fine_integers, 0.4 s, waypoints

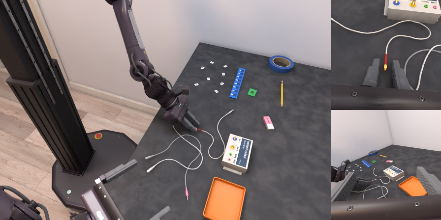R 456 -384 232, 62 78 -7, 76 -62 -17, 110. L 520 -20 17, 72 -11 -68, -15 -99 0, 22. Camera 546 -589 706, -16 66 -73, 97 23 0
45597,-38430,23195,-17727,-6721,-15206,11000,52030,-1967,1732,28182,-2079,12270,2201

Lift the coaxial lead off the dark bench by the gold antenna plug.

45579,-38323,23244,-17733,-6747,-15216,11000,52160,-1822,1551,28216,-2055,12256,2201
